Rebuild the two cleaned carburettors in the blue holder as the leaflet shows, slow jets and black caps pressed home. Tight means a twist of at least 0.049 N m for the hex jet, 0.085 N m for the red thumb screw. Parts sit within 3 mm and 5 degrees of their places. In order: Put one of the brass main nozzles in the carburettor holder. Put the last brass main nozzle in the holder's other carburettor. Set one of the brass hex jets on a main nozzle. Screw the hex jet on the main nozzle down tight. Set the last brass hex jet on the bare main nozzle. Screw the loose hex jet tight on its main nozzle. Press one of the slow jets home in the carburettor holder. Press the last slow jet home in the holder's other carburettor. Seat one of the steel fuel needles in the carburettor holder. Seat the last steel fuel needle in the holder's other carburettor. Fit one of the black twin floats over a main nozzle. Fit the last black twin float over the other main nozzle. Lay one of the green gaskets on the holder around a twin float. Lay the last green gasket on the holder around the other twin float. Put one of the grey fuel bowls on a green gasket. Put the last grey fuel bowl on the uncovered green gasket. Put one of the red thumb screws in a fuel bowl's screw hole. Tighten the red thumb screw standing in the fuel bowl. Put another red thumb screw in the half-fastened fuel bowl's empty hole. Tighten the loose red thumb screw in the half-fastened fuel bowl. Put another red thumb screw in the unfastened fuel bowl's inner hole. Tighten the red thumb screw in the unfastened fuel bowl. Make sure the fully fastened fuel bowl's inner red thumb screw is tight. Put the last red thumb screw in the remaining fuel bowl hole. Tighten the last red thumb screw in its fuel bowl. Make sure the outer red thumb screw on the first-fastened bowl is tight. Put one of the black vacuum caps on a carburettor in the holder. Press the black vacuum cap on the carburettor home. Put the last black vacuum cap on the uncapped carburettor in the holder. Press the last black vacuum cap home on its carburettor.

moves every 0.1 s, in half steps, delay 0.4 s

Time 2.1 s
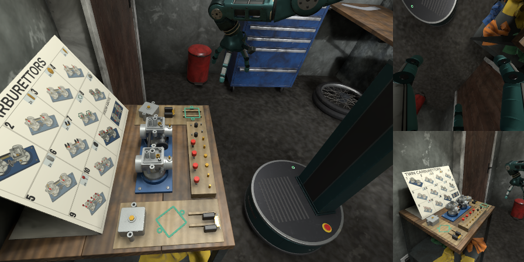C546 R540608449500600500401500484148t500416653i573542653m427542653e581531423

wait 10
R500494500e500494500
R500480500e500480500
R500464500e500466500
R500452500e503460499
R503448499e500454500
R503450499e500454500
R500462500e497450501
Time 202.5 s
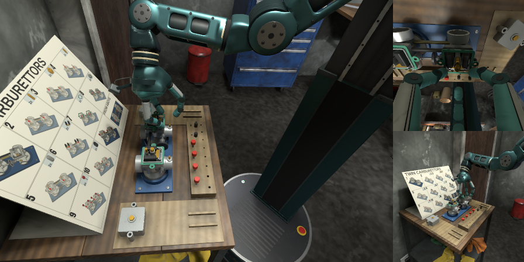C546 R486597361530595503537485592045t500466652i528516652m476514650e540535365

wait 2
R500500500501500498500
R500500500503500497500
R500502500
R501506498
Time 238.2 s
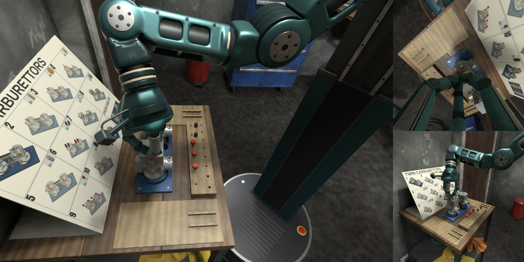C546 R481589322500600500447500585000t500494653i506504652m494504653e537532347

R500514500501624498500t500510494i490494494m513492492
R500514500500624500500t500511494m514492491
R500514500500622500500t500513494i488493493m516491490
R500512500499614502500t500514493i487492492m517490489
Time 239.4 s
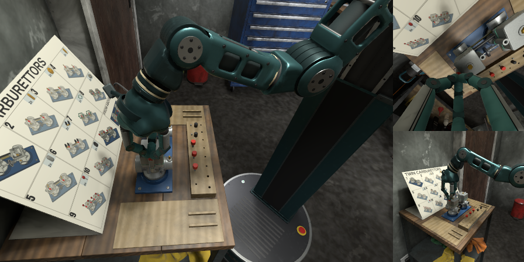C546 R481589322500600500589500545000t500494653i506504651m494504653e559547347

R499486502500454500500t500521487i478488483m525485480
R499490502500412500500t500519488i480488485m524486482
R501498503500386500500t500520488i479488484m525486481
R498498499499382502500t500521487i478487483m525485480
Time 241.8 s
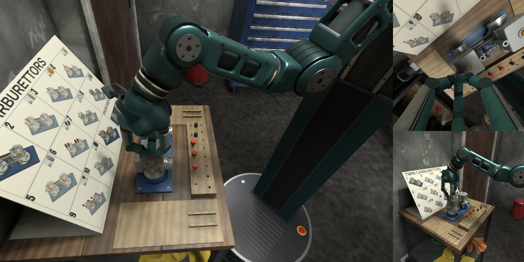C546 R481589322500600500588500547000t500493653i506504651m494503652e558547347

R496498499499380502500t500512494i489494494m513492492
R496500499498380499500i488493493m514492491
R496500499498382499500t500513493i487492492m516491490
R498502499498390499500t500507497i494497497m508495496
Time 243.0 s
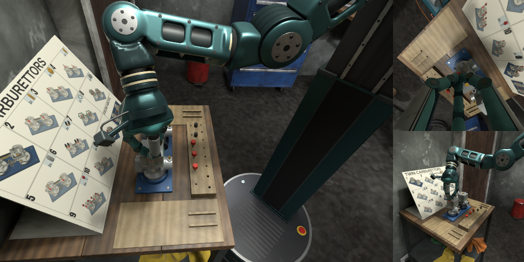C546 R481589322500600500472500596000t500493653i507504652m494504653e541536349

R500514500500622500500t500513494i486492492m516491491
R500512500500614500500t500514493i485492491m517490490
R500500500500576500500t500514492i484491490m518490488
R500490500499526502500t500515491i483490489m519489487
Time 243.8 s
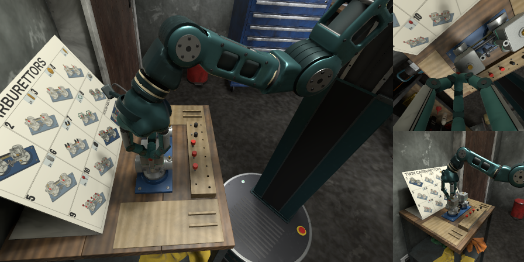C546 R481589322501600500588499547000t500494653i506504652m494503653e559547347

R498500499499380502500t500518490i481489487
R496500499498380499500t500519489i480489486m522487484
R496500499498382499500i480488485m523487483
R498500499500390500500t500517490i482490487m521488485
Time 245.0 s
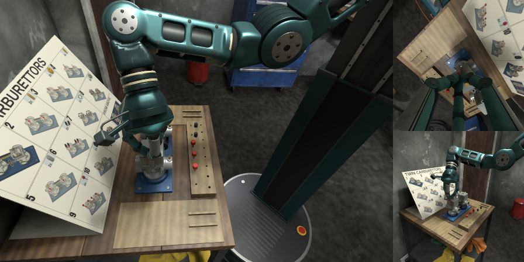C546 R481589323499600500472500596000t500492653i508504652m494503652e541536349

R501514498499624502500t500523486i475485480m526485480
R499514497499614502500t500519489i480488486m522487485
R498512499499576502500t500515492i485492491m517490490
Rt500511495i490494495m512493494
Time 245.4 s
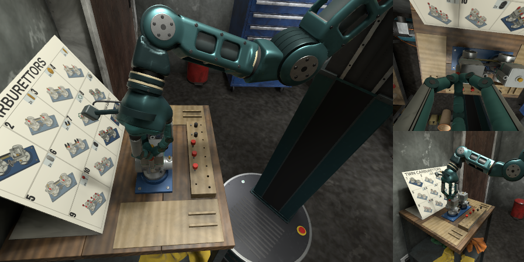C546 R481589322501600501553499585000t500493652i507504651m494503651e554544349

Rt500508497i494497497m508496497
Rt500509496i493496496m509495496
R500512500t500510495i491495495m511494495
R501500498t500511495i490494494m512493494
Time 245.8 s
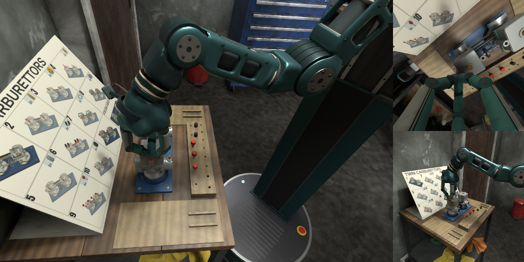C546 R481589322500600500589500546000t500493653i506504651m495503652e559547347

R500490500500494500500t500512494i489493493m513493493
R500488500500456500500t500513494i488493493m514492492
R500492500500412500500t500514493i487492492m515491490
R500496500500386500500t500514492i486492491m516491489
R497498501499380502500t500515491i485491490m517490488
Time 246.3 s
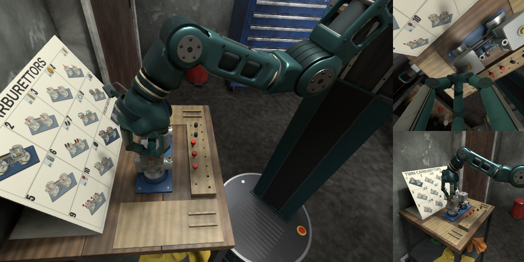C546 R481589322500600500588500547000t500493653i507504652m494503653e559547347

R497500501497380501500t500516491i484491489m518489488
R496500499498382499500i483490489m519489487
R496498499500382500500t500514492i485492491m517490489
R498500499500388500500t500507496i494497496m508495495
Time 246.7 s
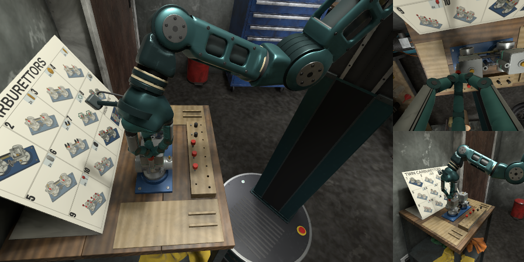C546 R482587322500600501537499593000t500494653i507504652m494503653e552543349

R501512498500426500500t500504497i497498498m505497497
R501524498500478500500m505497497
R502522501500542500500i497498498m505497497
R500516500500590500500
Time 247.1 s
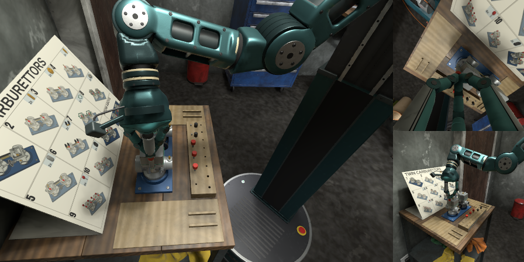C546 R481588322500600500457500590000t500493653i507504652m494503653e539534348

R500514500500616500500m504498498
R500514500500622500500t500512493i487493492m513493492
R500514500500624500500t500520488i478487484m522487484
R500514500498624499500t500522487i476486482m525486482
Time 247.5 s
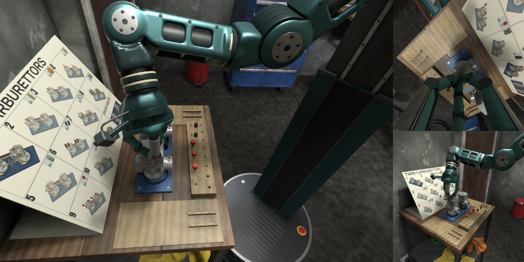C546 R481589322499600500472500596000t500492653i508504652m495503652e541536348

R500514500500622500500t500519489i479488485m522487485
R500510500499614502500t500520488i478487484m523487484
R500500500499576502500t500521488i477487483m524486483
R498488499499526502500t500523487i476486482m525486482
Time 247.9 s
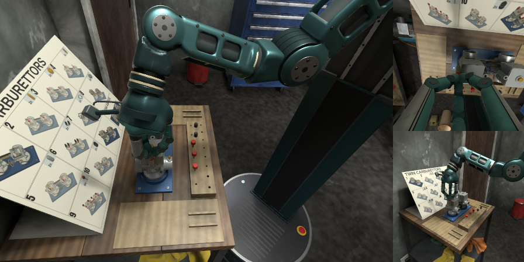C546 R481589322500600501553499585000t500493652i507504652m495503651e554545349

R500488500500462500500t500518490i481489487m521488486
R500490500500412500500t500516491i483490489m519489487
R499496502500386500500t500517490i482490488m520488486
R497496501499380502500t500518489i481489486m521488485
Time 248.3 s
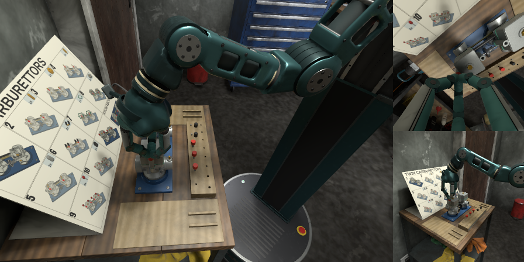C546 R481589322500600500588500547000t500494653i506504651m495503652e559547347

R498500499499380502500t500519489i480488485m522487484
R496500499498380499500t500520488i479488484m523487483
R496500499498382499500t500521488i478487484m524486482
R498500499498390499500t500515492i485491490m517490489
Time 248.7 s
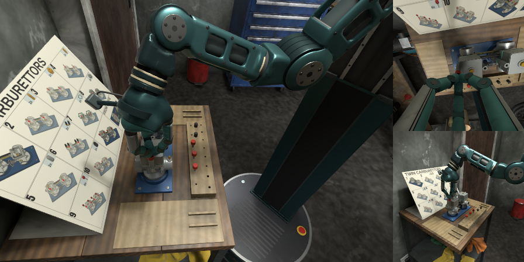C546 R482587323500600501537499593000t500494653i506504652m495503652e552543349

R501512498500428500500t500508496i493496496m508495495
R500522500500476500500t500504497i498499498m504498497
R502522501500540500500m504498497
R500516500500590500500t500508495i492496495m509495495
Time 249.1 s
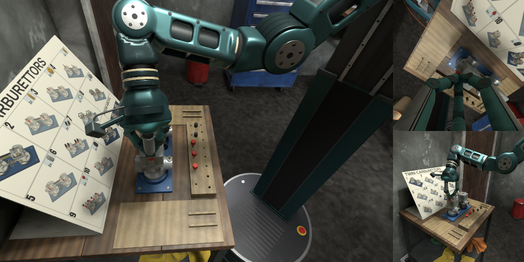C546 R481588322500600500458500591000t500494653i506504652m495503653e539534348

R500514500500618500500t500516490i482490488m518490488
R500514500500622500500t500522487i477487483m524486483
R500514500500622500500t500517491i482489488m519489488
R500514500500622500500t500514493i485491491m516491491
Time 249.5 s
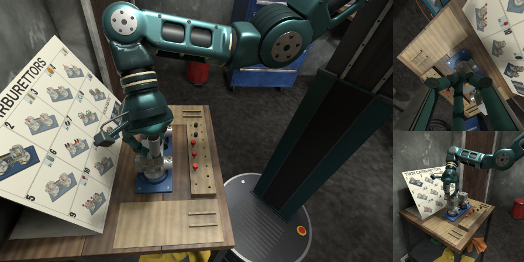C546 R481589322499600500472500596000t500493653i507504652m494503651e541536349

R500514500500624500500t500516492i484491490m518490490
R501512498500616500500t500517491i483490488m519489488
R501500498499576502500t500516492i484491490m517490490
R500490500499524502500t500516491i483490489m518490488
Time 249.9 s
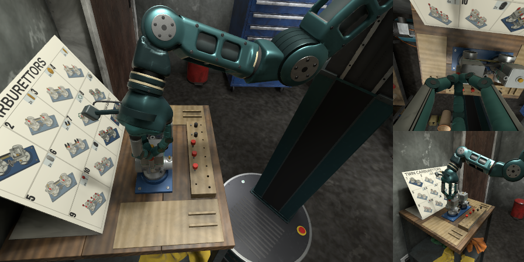C546 R481589322500600501552499585000t500493653i507504652m495503651e554544349

R500488500500462500500i484491490m518490489
R500490500500412500500i484491489m518489488
R500496500499386502500t500517490i483490488m519489487
R497498501499382502500t500518490i482489487m520488486
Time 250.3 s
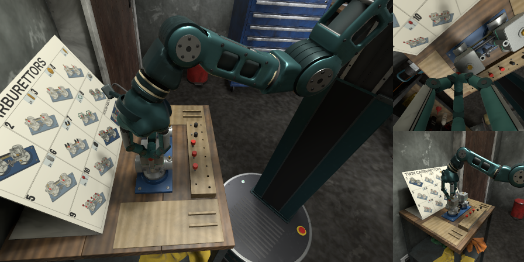C546 R481589322500600500588500547000t500493653i506504652m495503652e559547347

R497500501500380500500t500518489i481489486m521488485
R496500499498380499500t500519489i480488486m522487484
R496500499498380499500t500520488i479488485m523487483
R498500499498390499500t500514492i486492490m516491489
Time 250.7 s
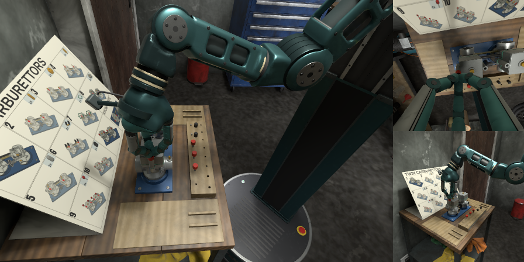C546 R482588322500600501537499593000t500493653i506504652m495503653e552544349

R500512500500428500500t500507496i494497496m507496495
R500522500500478500500t500504497i497499498m504498497
R502520501500540500500
R500514500500590500500t500508496i492496496m509495496
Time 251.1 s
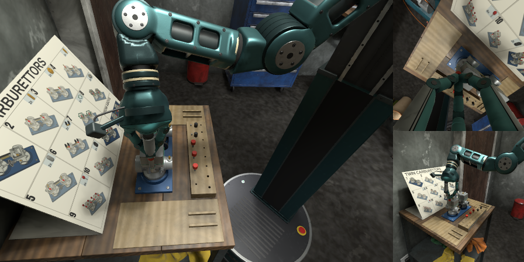C546 R481588322500600500457500590000t500493653i506504652m495503653e539534348

R500514500500616500500t500517491i483490488m518489488
R500514500500622500500t500524485i474485480m526485480
R501514498500624500500t500521487i478487483m524486483
R501514498500624500500t500522487i477487482m524486482
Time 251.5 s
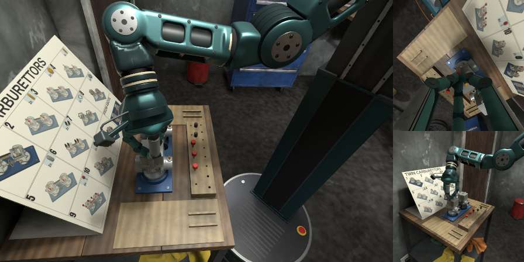C546 R481589322499600500472500596000t500492653i507504652m494503651e541536349

R501514498500622500500t500523486i476486481m526485481
R500514500500614500500i475485481m526485480
R498514499499576502500i475485480
Rt500524485
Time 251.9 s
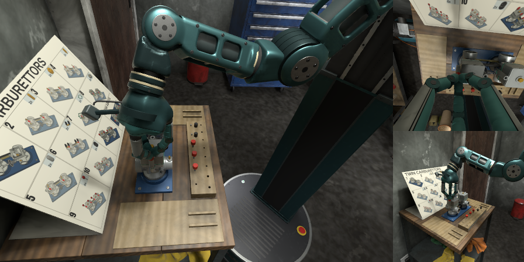C546 R481589322500600501553500585000t500493653i507504652m495503651e554545349

hold
R498514499500502500500
hold
R498510499
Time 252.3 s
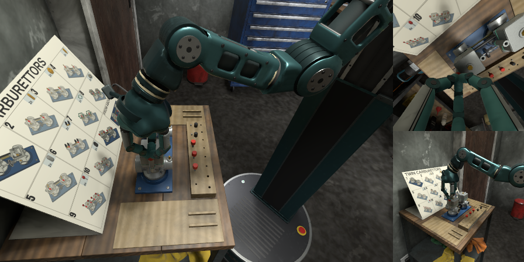C546 R481589322499600500589500546000t500494653i506504652m495503651e559547347

R498500499
R498488499500494500500
R500488500500456500500t500523486i476486481
R500490500500412500500t500521487i478487483m525486482
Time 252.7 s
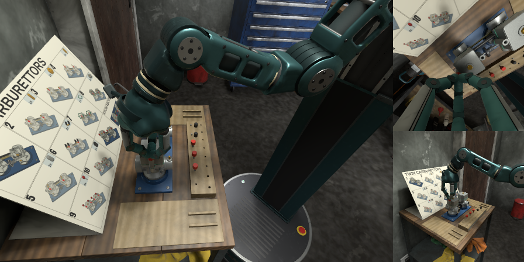C546 R481589322499600500589500546000t500494653i506504652m495503651e559547347

R501496503500386500500t500522486i477486482m526485481
R497496501498380499500t500523486i476486481m526485480
R498500499498380499500t500523485i475486480m527484478
R496500499498382499500
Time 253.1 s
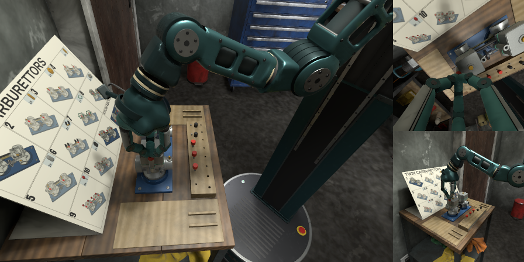C546 R481588322500600501572499570000t500494653i506503651m495503652e557546348

R498500499499380502500
R498502499499388502500t500520487i478488483m524486481
R501512498500428500500t500514492i486492490m516491489
R500522500501478498500t500507496i494497496m508496495
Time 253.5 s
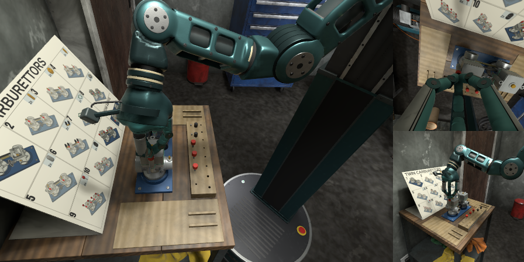C546 R481588322500600500496500600000t500494653i506503651m495503652e545539349

R502520501501542498500t500504498i498499499m504498498
R500514500500590500500t500508496i493496496m508495496
R500514500500616500500t500516490i483490488m518490488
R500514500500622500500t500524484i475486480m526485479
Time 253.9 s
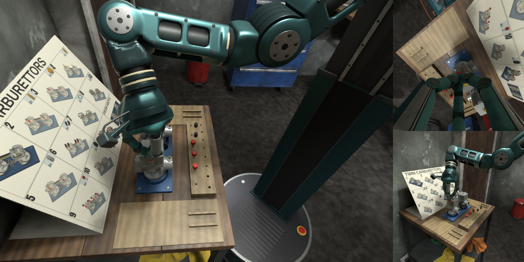C546 R481589322500600500447500585000t500493653i506504652m495503652e538532347

R500514500500622500500t500523485
R500514500500622500500i476486481m526485480
R500514500500624500500
R500510500499616502500t500523486
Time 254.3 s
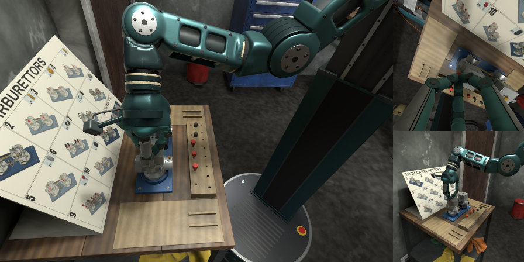C546 R481589322500600501514499599000t500494652i506504651m495503651e548541349

R500500500499576502500
R500488500499524502500
R499486502500462500500m527485480
R499490502500412500500t500521487i478487484m525486482
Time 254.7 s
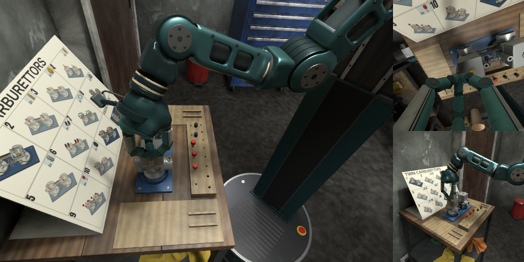C546 R481589322501600500582499557000t500494652i506503651m495503651e558547347

R499496502499386502500t500523486i476486482m526485480
R498498499499380502500t500523485i475486481m527485479
R498500499499380502500
R496500499500382500500
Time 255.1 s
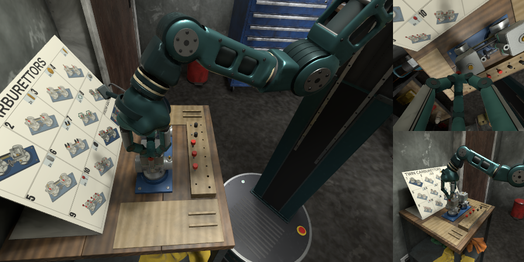C546 R482588322501600501572499570000t500494653i506504651m495503652e556546348

R498500499500382500500
R498500499498388499500t500520487i479488484m524486482
R500512500498426499500t500514492i486492490m516491489
R500522500500478500500t500507496i494497497m508496496
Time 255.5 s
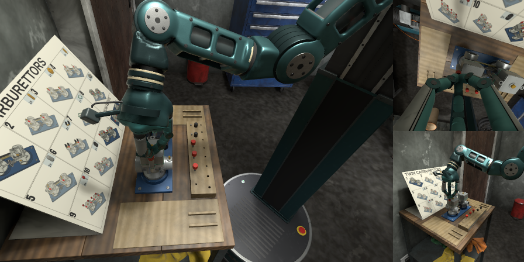C546 R481588322499600501496499600000t500494653i506503651m495503652e546539349

R502522501501542498500t500504498i498499499m504498498
R500516500500590500500t500508496i493496496m508495496
R500514500500616500500t500516490i483490488m518490488
R500514500500622500500t500524485i475485480m526485480
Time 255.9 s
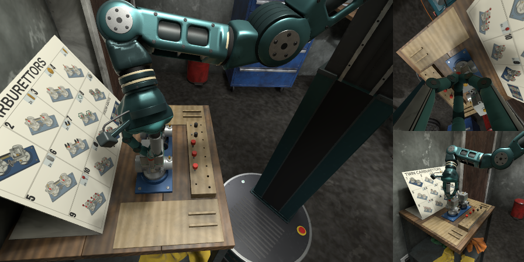C546 R481589322500600500447500585000t500493653i507504652m495503652e537532347

R500514500501624498500t500521487i478487483m523487483
R500514500500624500500t500516491i483490488m519489488
R500514500500622500500t500513493i487492492m514492492
R501512498499614502500t500509496i492495496m510494496
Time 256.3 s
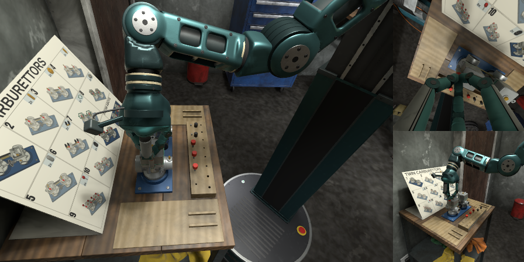C546 R481589322500600500513500599000t500494653i507504651m495503651e548541349

R501500498499576502500t500508497i493496497m508495497
R500490500499526502500t500509496m509495496
R498488499500462500500t500511495i491495495m510494494
R500492500500412500500t500511494i490494494m512493493
